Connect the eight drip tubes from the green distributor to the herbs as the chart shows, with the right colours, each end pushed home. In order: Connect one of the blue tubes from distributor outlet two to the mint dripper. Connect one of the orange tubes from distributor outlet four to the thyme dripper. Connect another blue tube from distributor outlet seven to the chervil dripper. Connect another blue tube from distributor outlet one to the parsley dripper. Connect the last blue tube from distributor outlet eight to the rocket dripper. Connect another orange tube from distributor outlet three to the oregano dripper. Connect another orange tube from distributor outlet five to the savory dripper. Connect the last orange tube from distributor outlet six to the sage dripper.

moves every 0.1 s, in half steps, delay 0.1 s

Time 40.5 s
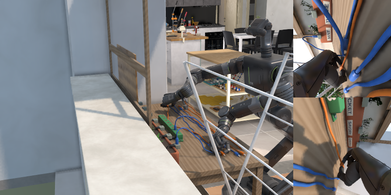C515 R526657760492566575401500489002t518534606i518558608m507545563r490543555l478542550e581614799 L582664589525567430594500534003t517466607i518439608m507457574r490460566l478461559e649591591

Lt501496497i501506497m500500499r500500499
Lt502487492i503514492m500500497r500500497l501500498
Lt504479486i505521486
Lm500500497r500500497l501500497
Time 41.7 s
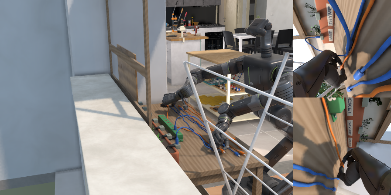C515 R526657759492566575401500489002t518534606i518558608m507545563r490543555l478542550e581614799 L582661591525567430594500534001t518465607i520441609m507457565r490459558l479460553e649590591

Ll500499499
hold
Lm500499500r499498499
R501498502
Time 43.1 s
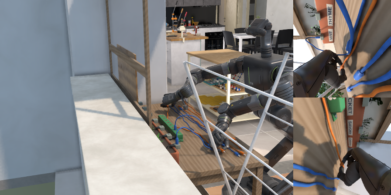C515 R526656760492565575401500489002t518534606i518558608m507545563r490543555l478542550e581614800 L582660591526567430594500534002t518465606i518441609m507455563r490457555l478458551e649590591

R523450485489496495500 L519450505
R530440481479494492500 L521438506e523472492
R533434478474494489500 L519430505e522468494
R532430473472492488500 L515426500e527470491
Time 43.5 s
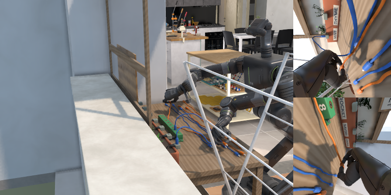C515 R530647756492571570401502487002t518534606i518558608m507545563r490543555l478542550e581611802 L585651592525567430594500534002t518465606i518441609m507455563r490457555l478458551e654586589

R532434465472492488500t501512494i503487492e495472505 L504426493e524474494
R531442455472490488500t500509495i502489493e492462498 L487432480505498504500e522478496
R527446445472492488500t501512494i503487492e489448493 L471438471514496510500
R526460436473492486500t500511494i502488492e487452486 L458456464523494515500
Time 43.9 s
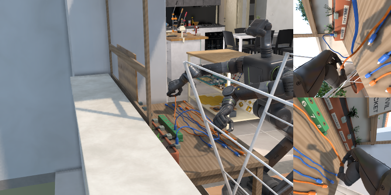C515 R537635748495584554402507480002t518534606i518558608m507545563r490543555l478542550e580605803 L586637591525568431594501534002t518465606i518441609m507455563r490457555l478458551e659581588

R523468430471492486500t500510495e488456482 L449466459528494518500
R519478424470490488500i502489493e490476476 L444472456530492521500
R516484426470490488500t501512494i503487492e491496473 L444476456531492523500t501486493i503513492
R517490424470492488500t501511494i503488492e490510468 L443480458533492523500t501484491i503515490
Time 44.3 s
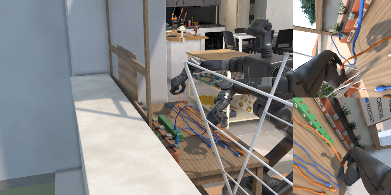C515 R541629734500593536405511472002t517534606i518558608m507545563r490543555l478542550e578597800 L575630583519582446592504539002t518465606i518441609m507455563r490457555l478458551e661579588

R515490423470492488500t500509495i502489493 L443480460533494523500t502482489i503517488
R513492423470490488500 L439480465531494523500t503481488i502519486
R511492422470490488500t501509496i500490494 L435480472531492523500t504479487i503521485
R506494423472492488500 L431482485531492523500t505478486i504522484
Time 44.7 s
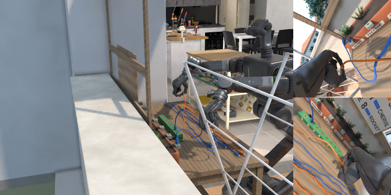C515 R544627716507598516408512463003t517534606i518558608m507545563r490543555l478542550e576599793 L563627575508594467589508545002t516465606i520441609m507455563r490457555l478458551e659580588

R500496423470492490500 L430484500531492523500
R489498425470492490500 L432488515531492523500t504478485e458502518
R479500426470492490500t502512494i503488492 L434490530531492523500
R468502429470490488500t502514493i503486491 L439490541531492523500
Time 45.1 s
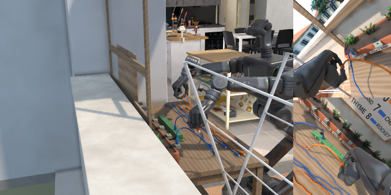C515 R544627699515599497411512455003t517534606i518558608m507545563r490543555l478542550e575603785 L548625574494599490584510553002t518465607i518441609m507455563r490457555l478458551e651581591

R460508435470490488500t502516491i502484489 L443494549531492523500t503479486i505520485
R452514441470492490500t503517490i500483487 L447496552531492523500t502483489i504517489m500500499l500500499
R449518445470492490500t504520488i503480485 L448498554531492523500t501487492i503513492m500499498r500499499l500499499
R449530451470492490500t504522487i505480485 L447500556531492523500t501489493i503511493m500500499r500500499
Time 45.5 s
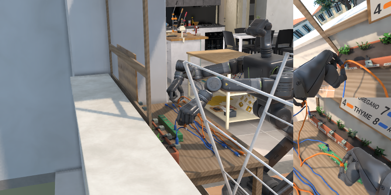C515 R537628684524595479416510447002t516534606i518558608m507545563r490543555l478542550e575608777 L535624584479597511579511560002t518465607i518441609m507455563r490457555l478458551e644583594

R454542456472492490500 L450506555532494521500t501489494l501500500e473518515
R465560470472492490500e512540472 L454518554532494521500r500500501e475522514
R477568479470492490500e515546481 L460528549531492523500
R489566493470492490500 L472538540533492523500
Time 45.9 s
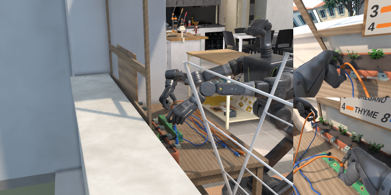C515 R528636674534586463420505441002t517534607i518558608m507545563r490543555l478542550e576614769 L523625595464588530575508566001t517465606i522442609m507455562r490456555l478458550e639587597

R498554499472492490500 L486536527532492521500
R501538504479494492500 L498528514523494515500t502489494i499512492m500500501l500500501
R501524502487496494500t503520488i504481487 L501518511514496510500i498511493
R501510502492500498500t504522486i505480485 L502508507t502490495
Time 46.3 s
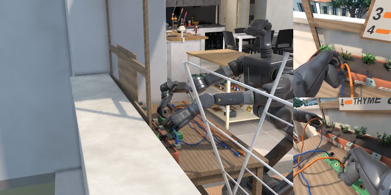C515 R527648672542575450423500436002t517534607i518558608m507545563r490543555l478542550e580624768 L519633602451574545570504571001t517464606i523442609m507455562r490456556l478458550e640594597

Rt503518489i504483488
Rt502514492i502487491m500500498r500501499l500500499
Rt501510495i502490494m500500499
hold
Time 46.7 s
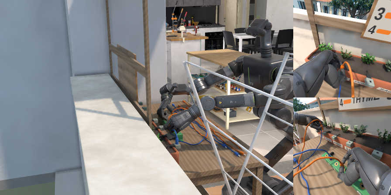C515 R526649672543573447423498436002t517534606i520558608m507545562r490544555l478542550e581625768 L519634602449572546570504572002t518465606i518441608m507455563r490456556l478458551e640596596

Rt502508496m500500501r500499501l501500501
hold
R501496502500498500500 L501496504
L500496506
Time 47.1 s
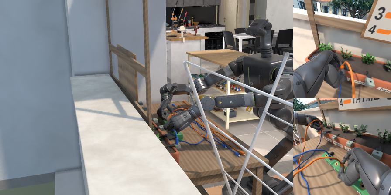C515 R526649672543573447423498436003t517534606i518558608m507545562r490543556l478542550e581625767 L519634602449572546570504572002t518465606i518442608m507455563r490456556l478458551e640596596

hold
hold
hold
hold
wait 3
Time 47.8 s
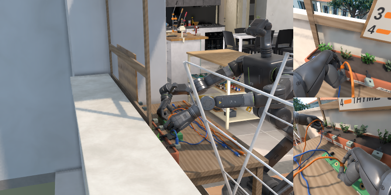C515 R526649672543573448424498435003t517534607i518558608m507545562r490543556l478542551e580625767 L519634602449572546570504572002t518465607i518442608m507455563r490456556l478458551e640596596

R502498501t502510495 L501498502502500501500
R503502497496500499500 L502502501505500504500
R504504495493500496500 L502506501507500506500
R503506497 L502510501
R502506501 L501508502
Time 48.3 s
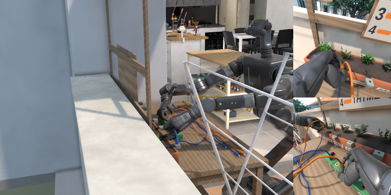C515 R527650671544572446424498435003t518534607i518558608m507545562r490543556l478542551e581626766 L519635602447570548570503572002t518465607i518442608m507455563r490456556l478458551e640597596

R501508502 L503508503
R501508504 L503508503
R499506504 L501506502
R498506506 L501508502
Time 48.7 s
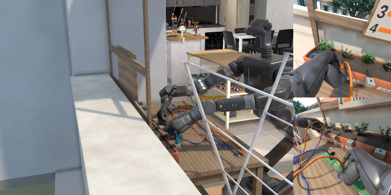C515 R527652671545571445424498435003t518534607i518558608m507545562r490543556l478542551e581627766 L519637602447569549570503572002t518465607i518442608m507455563r490456556l478458551e641598596

R499512504 L501512502t501486492i503513492r500501500
R501516504t501513493i502489493 L501516502t501484491i503515491
Rt501515492i503487492 Lt501482489i504517489
Rt501517490i503485490 L501510504t501480488i504519488
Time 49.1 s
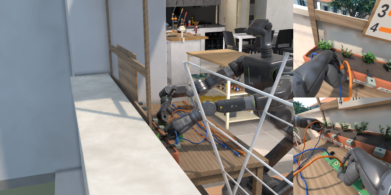C515 R526653671544571445424497435003t519534606i518558607m507545562r490543556l478542551e582627765 L519638602446569549570503572002t519466606i518442608m507455563r490457556l478458551e640599597

Rt501519488i504483489 Lt502478486i504521486
Rt501521487i504481488 Lt502477485i505521485
R501506502t501522486i504480487
hold
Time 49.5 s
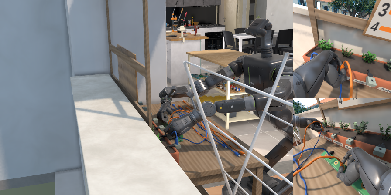C515 R526654672544571445424497435003t519534606i519558607m507545562r490543556l478542551e582627765 L519638602446569549570503572002t519466606i519442608m507455563r490457556l478458551e640599597

hold
R501512504 L503514505
R500516506 L502518507
R500522506 L503524505
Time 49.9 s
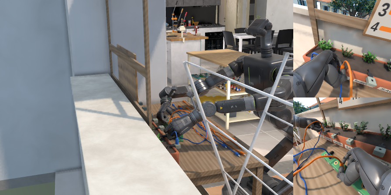C515 R526654672544571445424497435002t520534606i519558607m507545562r490543556l478542551e582627765 L519638602446569549570504572002t519466607i518442608m507455563r490457556l478458551e640599597

R501526504 L501528504
R501530504 L503530505
R501530504 L503532505
L501528504
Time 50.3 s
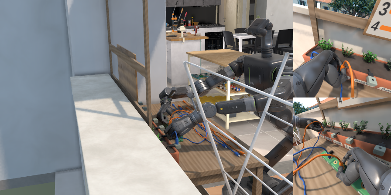C515 R526655672544571445424497435002t521534606i519558607m507545562r490543556l478542551e582628764 L519640602446568549569504572002t520465607i518442607m507455563r490457556l478458551e640600597

R503518505
hold
hold
R501512502t499517490i503485490 L501516504t500477485i504521486
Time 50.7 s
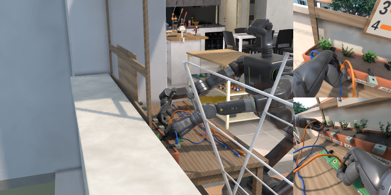C515 R526656672544571444424497435002t521534606i519558607m507545562r490543556l478542551e582628764 L519640602445568549570504572002t521465606i518442607m507455563r490457556l478458551e640601597

R501504502t499506497i501494497 L501506504t499483490i503515491m500501503r500501502l500501501
R501500502t500499500i499500500 L501502504t497496496i500503497m500502507r500502506l501502505
R501498502i500501500 L501496504t497505501i499494500m500501506
R501490504t500498500i500502500 L504490501t497507502i499492501m499501508r500501507
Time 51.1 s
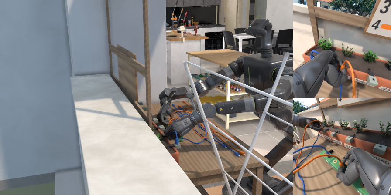C515 R526656672544571445424498435003t522533606i518558607m507545562r490543556l478542551e582628764 L519640602446569549570503572002t521466606i519442607m507456566r490458559l478459553e640600597

R500482506t499500500i500501500 L507482498t498507503i499491502m499500507r500501506l500500502
R498472508505502504500t500497500i500503500 L509478496495502496500t499503499i499497500m500499507e499480498
R498464508512504508500t498492501i498509500m500499504r500498504l500499503 L511476497488504492500t500500498l500500502
R495448511520506512500t497487500i498515500m500498507r500499504 L512470495478506488500i500501500m500499502r500499500
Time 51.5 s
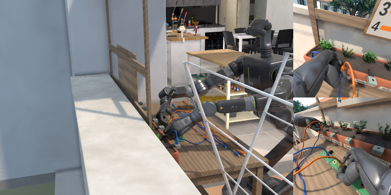C515 R525654673544572446424498436006t521532606i518560607m507545562r490543556l478542551e581627766 L519638601448570548570503571013t517473608i517433608m506457575r490460566l478460557e641598596

R494436515525506513500t495486503i497517503m500498507r500498507l501498505 L516466494473508484500r500500499
R492416523529506514500t495485510i498517511m500500506l500500503e474430514 L529460493472508482500l501500501
R492406537531508515500t497488512i499512512m500500505r500499505l500500503 L541460493472508482500m500500499
R492414560531508517500t497492508r500500502l500500502 L551470495472508482500l500501501
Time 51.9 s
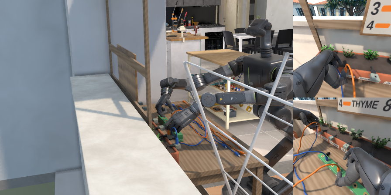C515 R523642676535583457421502439032t517515611i515580613m507543571r490540563l478540556e577617769 L523632599457582538574507567012t518472606i517434608m506456577r490460566l478460558e641592595

R497434580531506517500t497497503r500500502 L558480501470508481500m500500498l500501501
R500464598531506515500t499499501l500500501 L561496506470508481500
R505486605529506514500t502500500l500500501 L558502509472508482500
R506502607529506514500t502500500 L557510511472508482500m500500499e521482491
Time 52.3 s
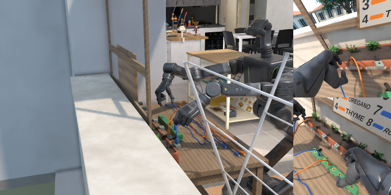C515 R522629691522594475417505444043t513507620i515586620m507543574r490540566l478540558e574607778 L535629598470593521578511561012t518472606i517434608m506456575r490460566l478461559e648587592

R508506608529506514500 L557512511472508482500
R508508608529508514500l501499501 L559516510470508481500
R508510606531508515500e515486566 L559518512470508481500
R508508606531506515500e518484565 L557514511472508482500
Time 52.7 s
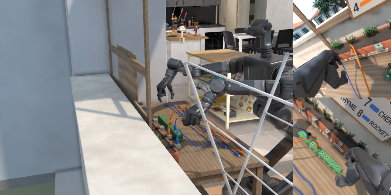C515 R522630714511599494414507450043t515507620i515586620m507543574r490540566l478540559e577605793 L547632599483598503583513554012t518472606i517434608m506456574r490460566l478461559e653584590

R508508608531506515500e521488562 L556516513472508482500
R508508606529506514500e524490558 L557516511472508482500
R508510608529508514500 L557516511472508480500
R508508606529508514500 L557516511472508480500
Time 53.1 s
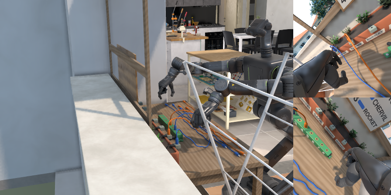C515 R523632736501599515411507456043t515507620i515586620m507543574r490540566l479539559e581602807 L559635600494598483588513547012t518472606i517434608m506456574r490460566l478461559e656583589

R508510606531508515500 L557520511472508482500
R507514603532506513500 L555524511472508482500
R507520603531506515500 L551528510472508482500
R506530601531508515500 L547534509470508481500e489500503
